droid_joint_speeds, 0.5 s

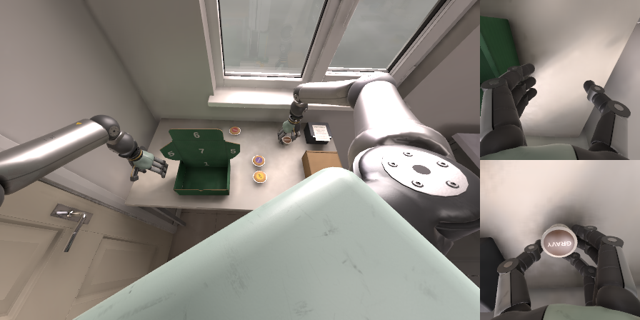R joints 74 59 -113 60 -54 10 37, 499 -577 25, 0 0 -100, 52 85 0, 45, tips 0 -33 145, 23 26 147, 0 30 146, -23 6 146. L joints 84 19 -111 66 -63 3 18, 625 134 94, 5 -4 -100, 54 84 -1, 79, tips 0 49 145, 23 -48 146, 0 -47 147, -23 -47 147. Torso joints 896. Base. Head -30 58. Camera 116 -37 758, 46 -27 -85, -50 -86 0

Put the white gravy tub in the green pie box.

[0.42, 0.24, -0.07, 0.43, -0.29, -0.12, 0.09, 0.76, 0.000, 0.000, 0.000, 0.000, -0.002, 0.000, 0.000, 0.000, 0.000, 0.000, -0.002, 0.000, 0.00, 0.00, 0.00, 0.01, 0.00, 0.00, 0.00, 0.37, 0.000, 0.000, 0.000, 0.000, 0.000, 0.000, 0.000, 0.000, 0.000, 0.000, 0.000, 0.000, 0.000, 0.000, 0.000, 0.000, 0.00, 0.00]
